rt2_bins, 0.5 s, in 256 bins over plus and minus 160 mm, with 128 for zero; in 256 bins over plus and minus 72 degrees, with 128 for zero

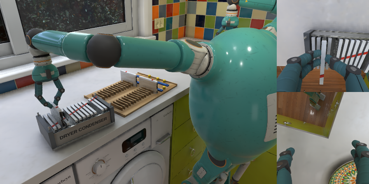R 312 -348 201, 1 1 -100, 84 54 1, 126, tips 0 -75 146, 12 74 147, -12 74 147. L 267 681 136, -13 3 -99, 13 -99 -5, 5, tips 0 12 145, 12 -10 146, -12 -10 146. Base. Camera -514 767 525, 77 -46 -45, -52 -85 -3

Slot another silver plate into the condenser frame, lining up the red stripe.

0 128 128 128 128 128 128 0 128 128 128 128 128 128 128 128 128 123 127 120 129 122 128 255 128 128 128 128 128 128 128 128 128 128 128 128
